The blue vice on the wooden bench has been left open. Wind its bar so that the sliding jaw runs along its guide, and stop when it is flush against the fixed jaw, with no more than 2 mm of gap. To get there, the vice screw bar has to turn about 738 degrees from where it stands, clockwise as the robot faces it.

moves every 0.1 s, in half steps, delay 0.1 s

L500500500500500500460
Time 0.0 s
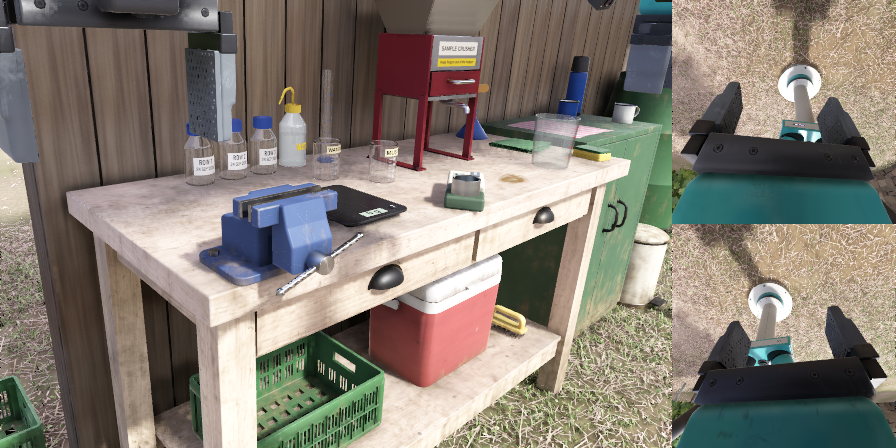C520 R597512411499600501576500565094 L472516323500600500577500564094

L506508513508504501460
L514522532523510502460
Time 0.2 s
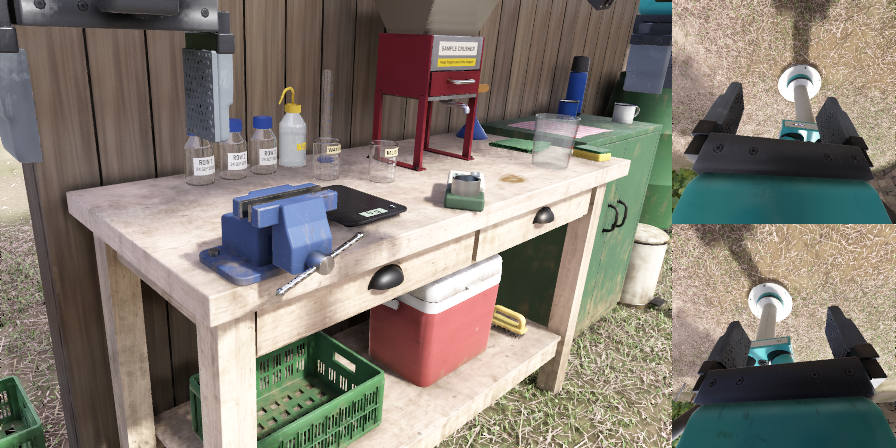C520 R597512411499600501576500565094 L472517324500600502578498563081

L520532545531514505460
L521534551533512505460
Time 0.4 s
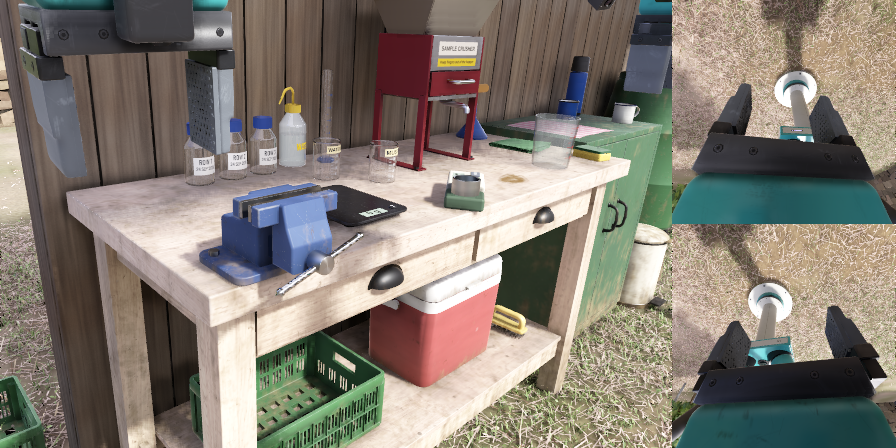C520 R597512411499600500576500565094 L475521329499599514581493558063

L523536553533512505460
L523536553536510506460
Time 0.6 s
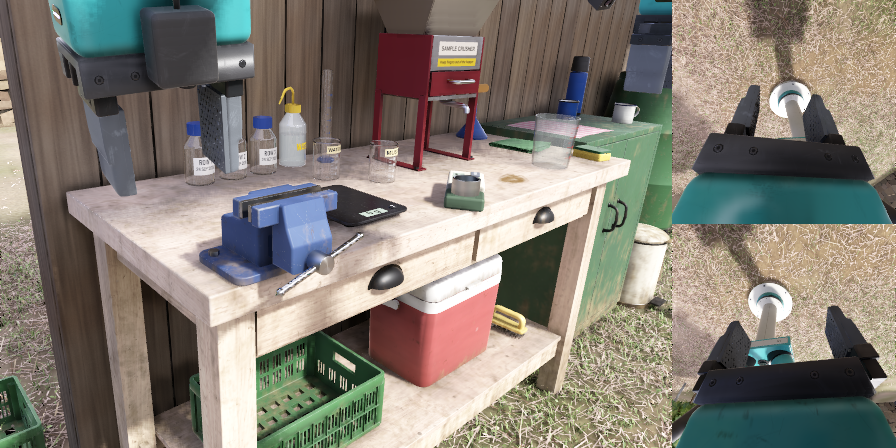C520 R597512411499600500576500565094 L477525335498597526583487554045

L523536553536508506460
L523536555536508506463
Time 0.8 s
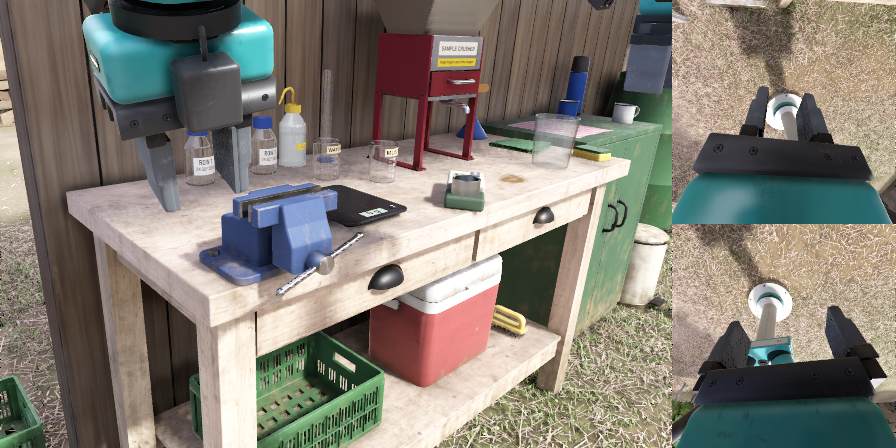C520 R597512411499600500576500565094 L480528341497592538585482549027

L526540558536506508500
L526540557536502510500
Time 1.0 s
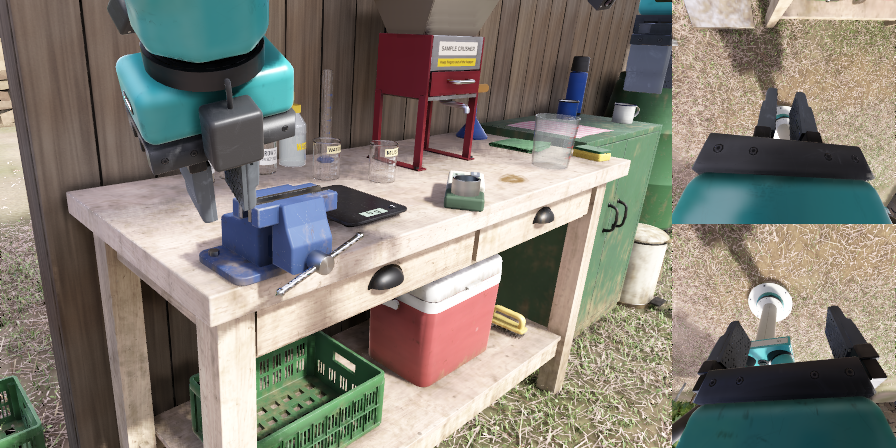C520 R597512411499600500576500565094 L482533347496586550587478544009

L526540558535500512500
L526540560535500512500
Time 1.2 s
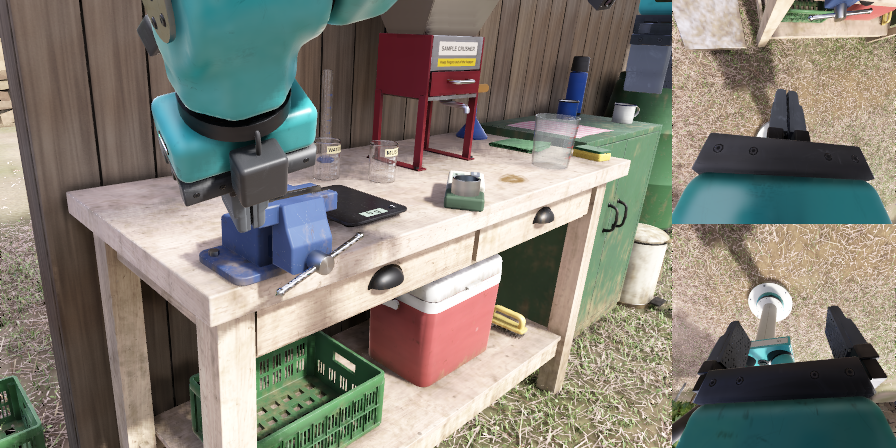C520 R597512411499600500576500565094 L485537353492579561588477541000

L527542562535498514500
L527544562533494517500
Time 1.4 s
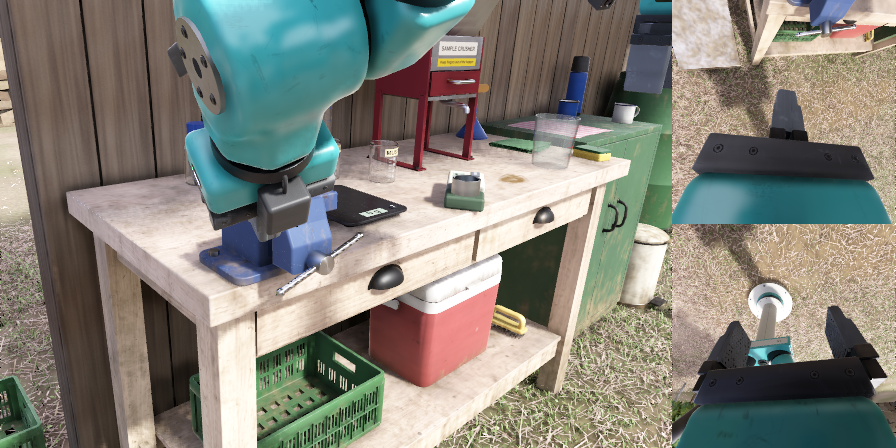C520 R597512411499600501576500565094 L488542360488570571589476539000

L529544564531492517500
L524542561529490517500
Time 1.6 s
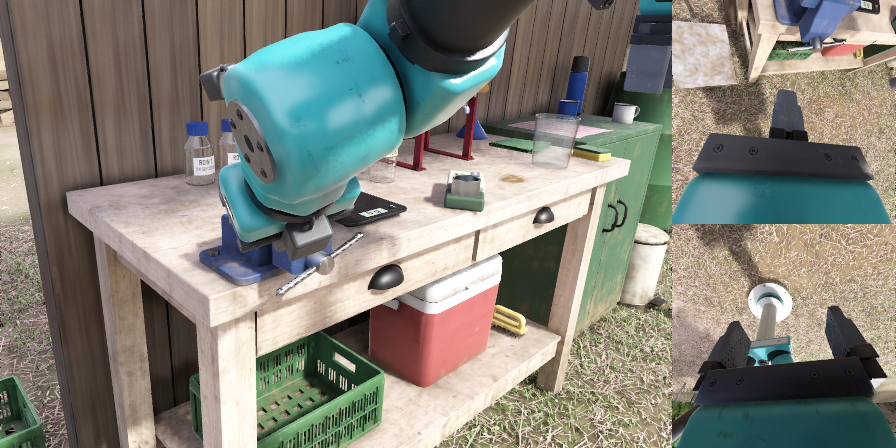C520 R597512411499600501576500564094 L491546367482560578589477539000

L526544560528488522500
L524542559524486522500
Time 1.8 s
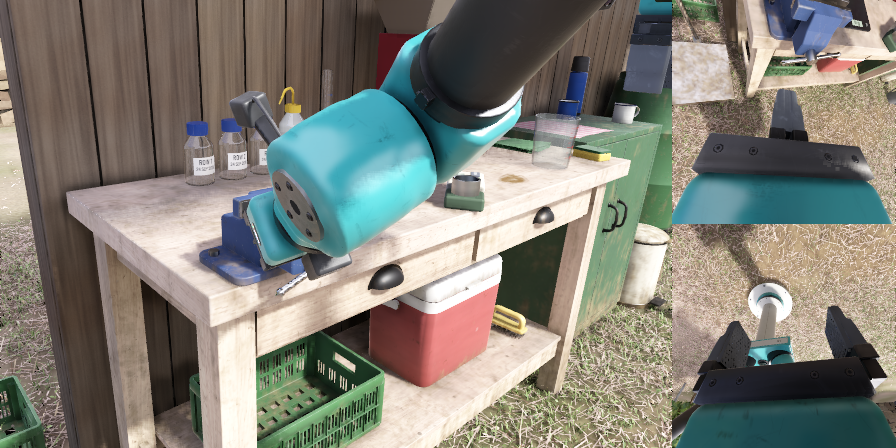C520 R597512411499600501576500565094 L494551374473549583589480540000

L523538555522484523500
L523538555522484525500
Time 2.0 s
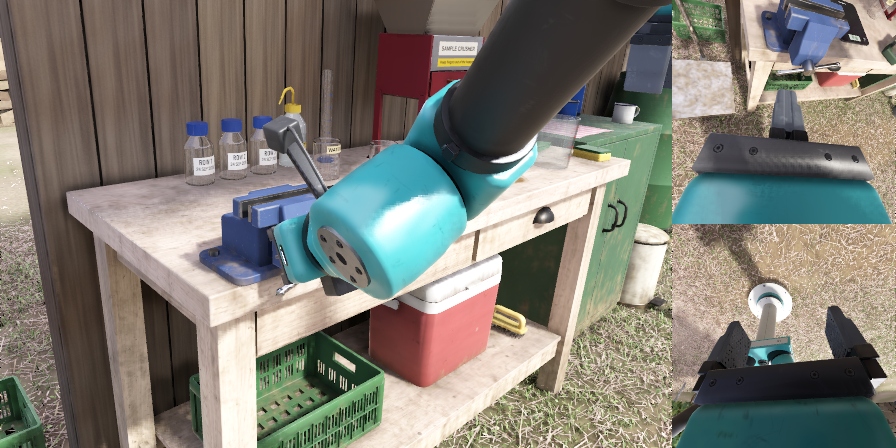C520 R597512411499600501576500565094 L496555380465540585588484544000

L523538551520482525500
L520534547518480523500
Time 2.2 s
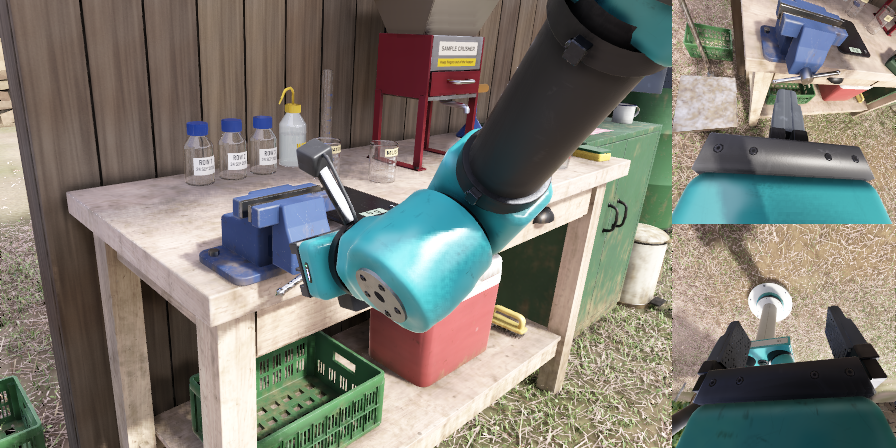C520 R597512411499600501576500565094 L499560386456529585586489549000

L520532545516480524500
L519532543516480526500
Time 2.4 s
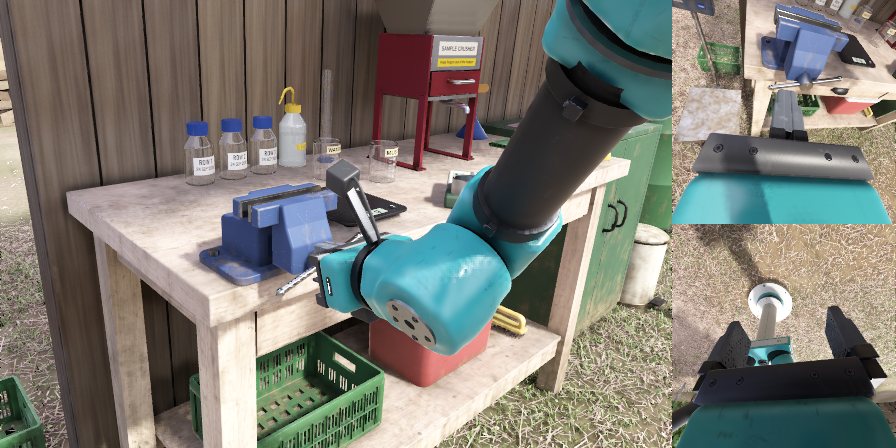C520 R597512411499600501576500565094 L501563391447520583583493555000

L517530542516478526500
L517528540516478524500
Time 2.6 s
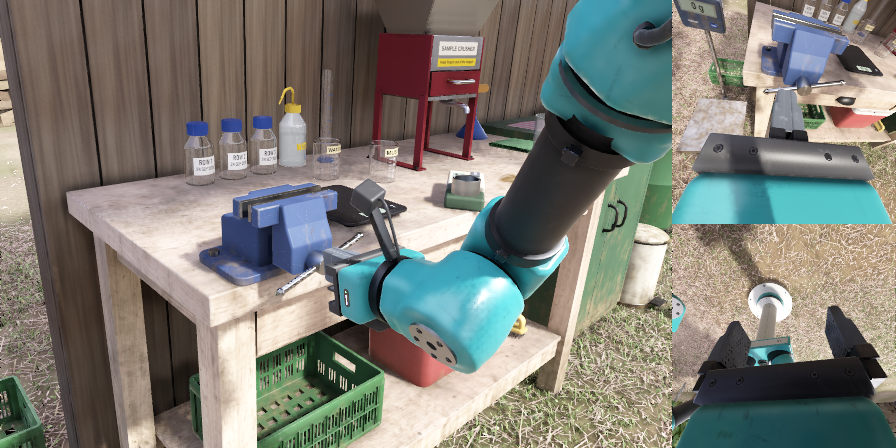C520 R597512411499600501576500565094 L503567395439509579579497561000

L513520526511484516500
L506508511505492507500
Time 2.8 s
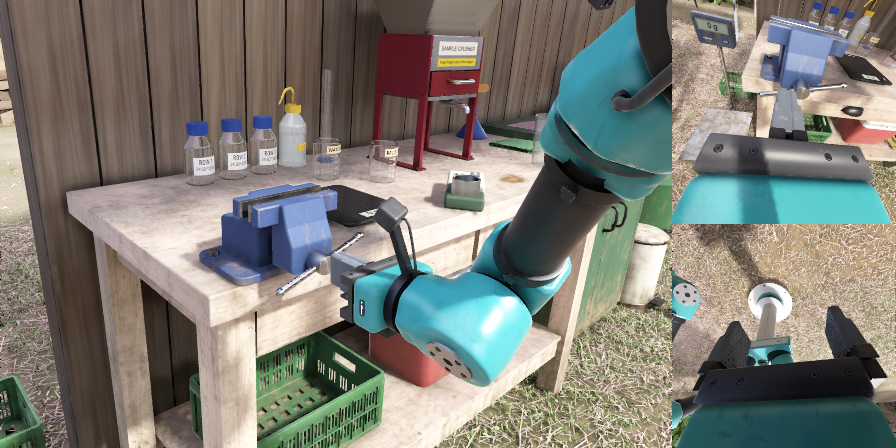C520 R597512411499600501576500564094 L505569398434501575575500566000

hold
hold
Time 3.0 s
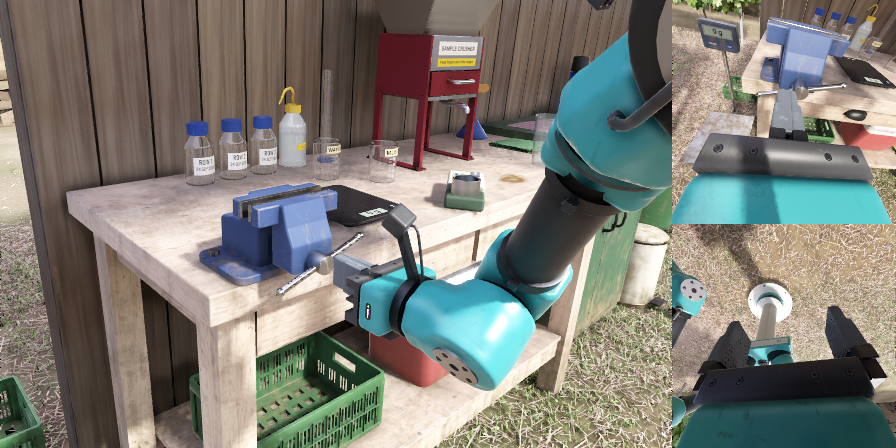C520 R597512411499600501576500565094 L505569399433500574574500567000

L497500505
L488490535
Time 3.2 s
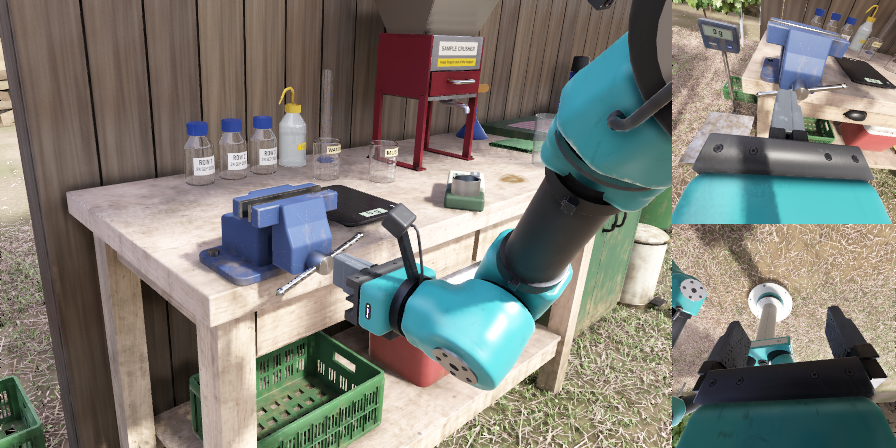C520 R597512411499600501576500565094 L504569399433500574574500567000

L477480567
L473474582
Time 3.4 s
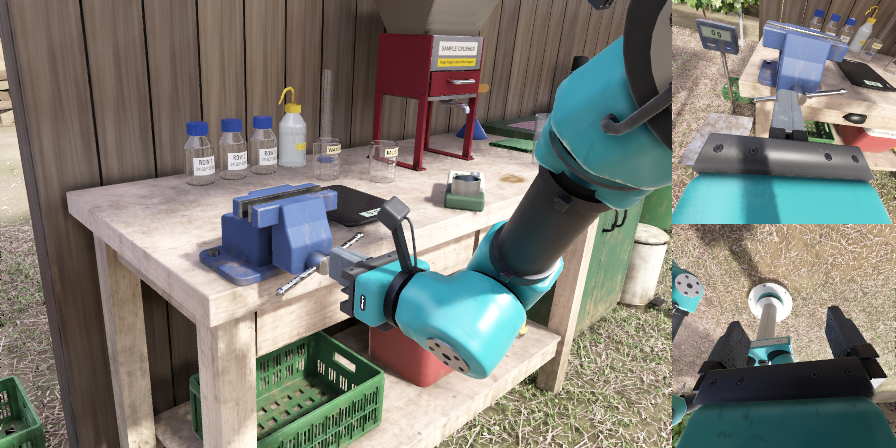C520 R597512411499600501576500564094 L502567406433500574574500567000

L478474577
L498488571
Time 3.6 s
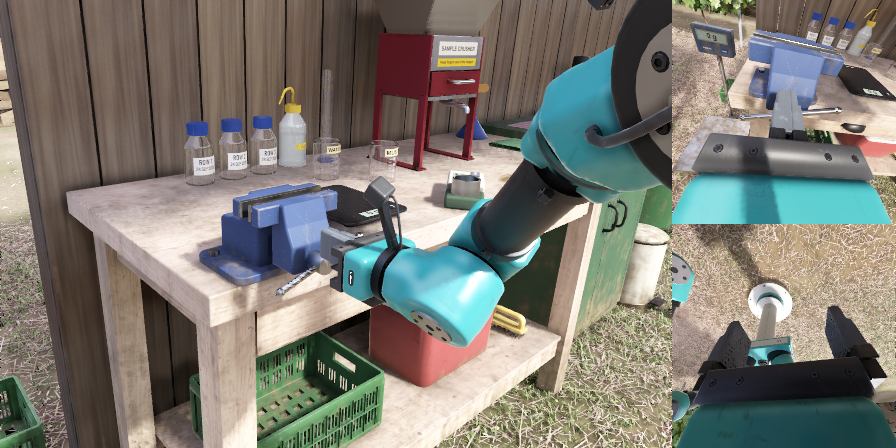C520 R597512411499600501576500565094 L499564415433500574574500567000

L517506566
L529526552
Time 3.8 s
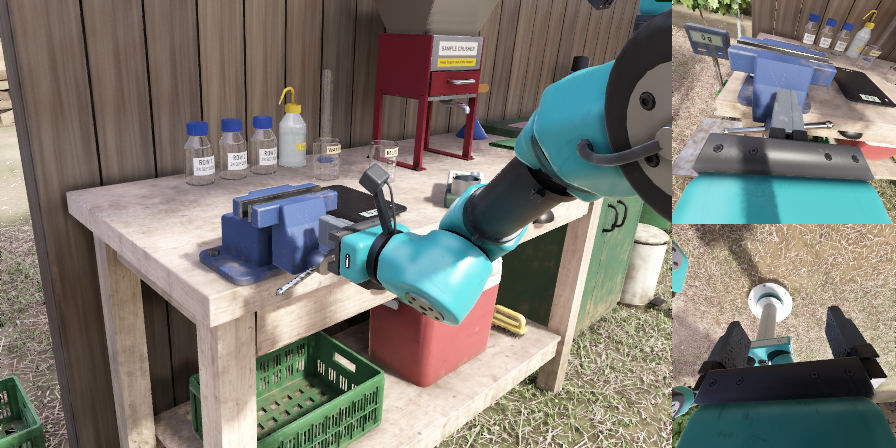C520 R597512411499600501576500564094 L501565422433500574574500567000

L530542535
L522560521
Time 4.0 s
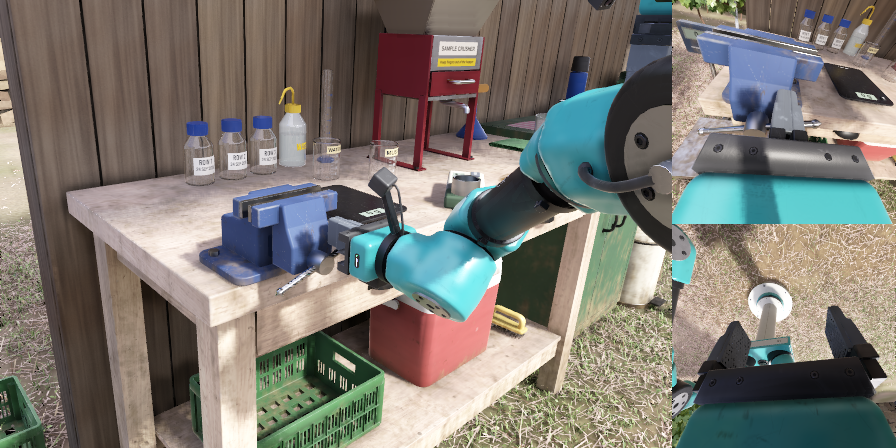C520 R597512411499600501576500565094 L504568426433500574574500567000

L514580514
L495588497
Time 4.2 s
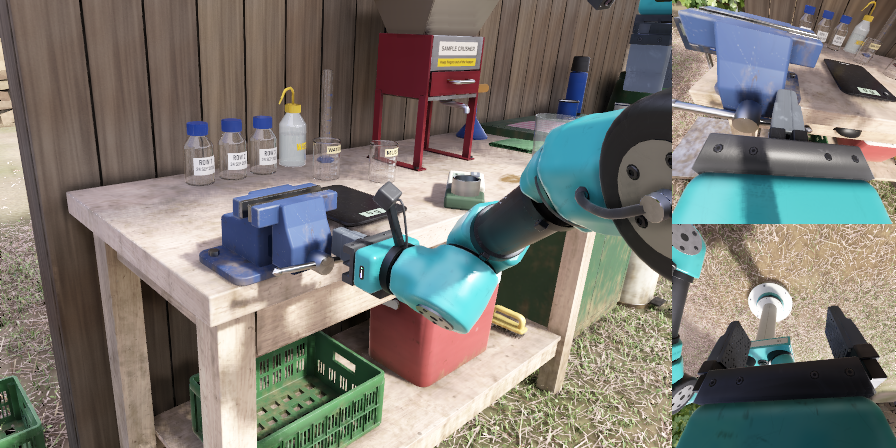C520 R597512411499600501576500565094 L505575427432499574574500568000

R500500500 L476584478
L455558459
